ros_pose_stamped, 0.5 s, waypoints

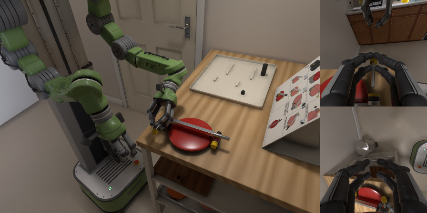R 559 -198 124, 34 0 -94, -94 0 -34, 14, tips 18 -15 147, 18 15 146, -18 14 147, -18 -15 147. L 529 -11 96, 23 -87 -44, -97 -19 -15, 0, tips 19 6 146, 18 -7 146, -18 -10 147, -18 10 147. Base. Camera 941 -424 671, -52 56 -64, 77 63 -7
right_pose: {position: {x: 0.5589, y: -0.1975, z: 0.1237}, orientation: {x: -0.696, y: 0.696, z: -0.123, w: 0.123}}
right_gripper: {position: 0.0141}
right_thumb: {thumb_x: 0.0182, thumb_y: -0.0149, thumb_z: 0.1466}
right_index: {index_x: 0.0184, index_y: 0.0151, index_z: 0.1464}
right_middle: {middle_x: -0.0184, middle_y: 0.0144, middle_z: 0.1466}
right_ring: {ring_x: -0.0184, ring_y: -0.0148, ring_z: 0.1468}
left_pose: {position: {x: 0.5287, y: -0.0110, z: 0.0963}, orientation: {x: 0.629, y: -0.571, z: 0.444, w: 0.286}}
left_gripper: {position: 0.0000}
left_thumb: {thumb_x: 0.0186, thumb_y: 0.0063, thumb_z: 0.1459}
left_index: {index_x: 0.0184, index_y: -0.0069, index_z: 0.1458}
left_middle: {middle_x: -0.0184, middle_y: -0.0103, middle_z: 0.1472}
left_ring: {ring_x: -0.0184, ring_y: 0.0098, ring_z: 0.1472}
base: {forward: 0.0000, left: 0.0000, turn_left: 0.000}

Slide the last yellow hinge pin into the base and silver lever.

right_pose: {position: {x: 0.5590, y: -0.1969, z: 0.1238}, orientation: {x: -0.696, y: 0.696, z: -0.124, w: 0.123}}
right_gripper: {position: 0.0139}
right_thumb: {thumb_x: 0.0182, thumb_y: -0.0151, thumb_z: 0.1467}
right_index: {index_x: 0.0184, index_y: 0.0154, index_z: 0.1468}
right_middle: {middle_x: -0.0184, middle_y: 0.0147, middle_z: 0.1467}
right_ring: {ring_x: -0.0184, ring_y: -0.0149, ring_z: 0.1470}
left_pose: {position: {x: 0.5290, y: -0.0082, z: 0.0783}, orientation: {x: 0.627, y: -0.569, z: 0.450, w: 0.284}}
left_thumb: {thumb_x: 0.0186, thumb_y: 0.0050, thumb_z: 0.1452}
left_index: {index_x: 0.0184, index_y: -0.0035, index_z: 0.1449}
left_middle: {middle_x: -0.0184, middle_y: -0.0041, middle_z: 0.1449}
left_ring: {ring_x: -0.0184, ring_y: 0.0037, ring_z: 0.1449}
base: {forward: 0.0003, left: 0.0004, turn_left: 0.000}
